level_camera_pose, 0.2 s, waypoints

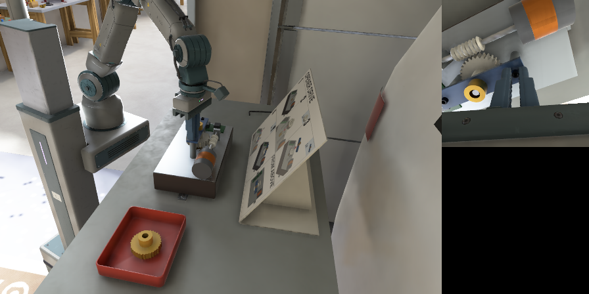R -56 437 722, -1 100 0, -49 0 -87, 9. Base. Camera 573, 2 55 83, 100 -5 0
R486609431499600500451500413009 B500500500

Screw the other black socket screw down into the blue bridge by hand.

R486609431499600500450500413000
